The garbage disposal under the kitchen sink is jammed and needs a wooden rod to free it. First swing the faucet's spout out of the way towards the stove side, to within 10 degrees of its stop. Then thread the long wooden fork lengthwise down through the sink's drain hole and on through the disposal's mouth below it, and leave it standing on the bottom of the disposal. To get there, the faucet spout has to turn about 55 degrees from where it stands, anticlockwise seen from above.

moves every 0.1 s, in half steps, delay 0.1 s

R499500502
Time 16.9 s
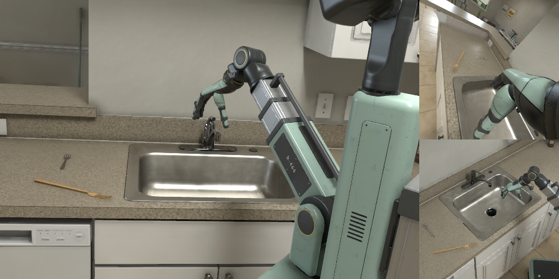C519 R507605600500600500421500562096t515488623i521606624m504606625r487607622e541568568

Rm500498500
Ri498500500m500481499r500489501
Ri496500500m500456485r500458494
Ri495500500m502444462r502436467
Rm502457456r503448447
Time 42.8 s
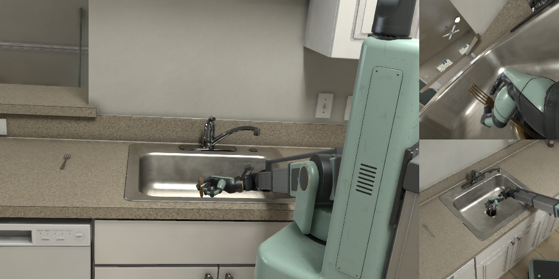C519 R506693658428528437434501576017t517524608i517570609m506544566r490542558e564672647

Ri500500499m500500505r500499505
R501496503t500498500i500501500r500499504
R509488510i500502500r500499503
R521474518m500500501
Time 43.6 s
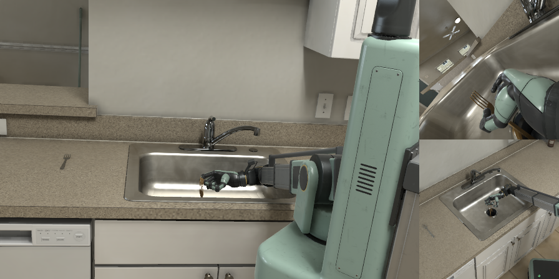C519 R510686661428528437434501576026t516518607i516575608m506543574r490540566e567666650

R513374494t499495503i499505503
R510374484t500499500i500501500
R509376474t499497503i499503503
R505380466t499497502i499502502
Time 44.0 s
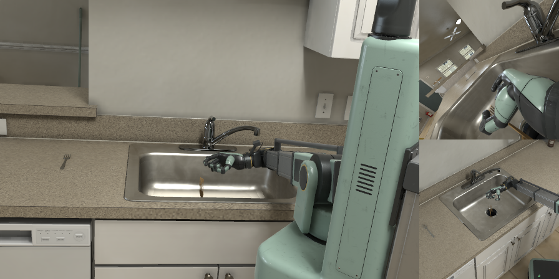C519 R512667661428528437434501576031t516515609i516579610m506543574r490540566e570649648

R504390463t499494508i499506508
R503404467t500497505i500501502
R503426473t500496505i500503505
R502448482500500500500t500498503i500503504
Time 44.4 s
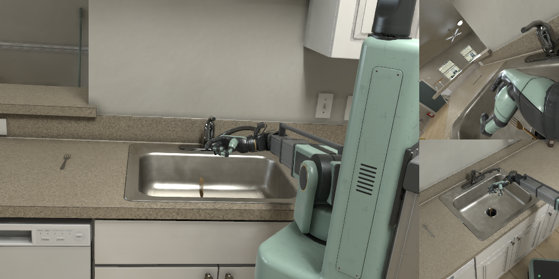C519 R513648655428528437435501576039t515510615i515584615m506543574r490540566e571633642

R499468489t500499503i500504505
Rt500500502
R499494497t500499502
Rt500499501
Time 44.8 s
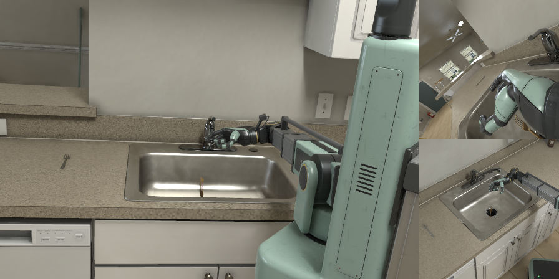C519 R514642653428528437435501576042t515508618i515587619m506543574r490540566e571627640

hold
hold
hold
hold
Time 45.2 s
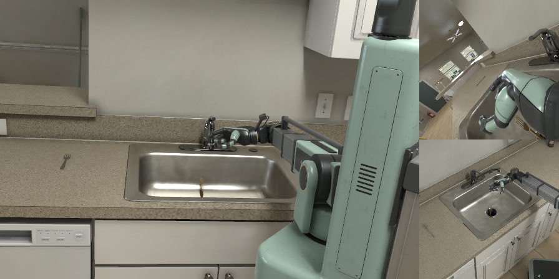C519 R514641653428528437435501576043t515507619i515587620m506543574r490540566e571626640

hold
hold
hold
hold
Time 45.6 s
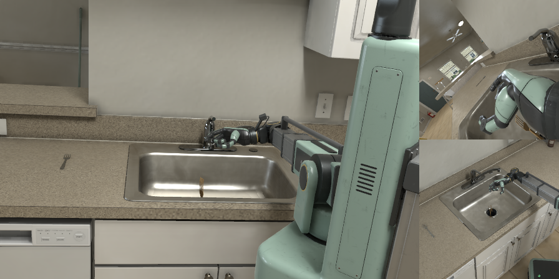C519 R514641653428528437435501576043t515507619i515587620m506543574r490540566e571627640

done
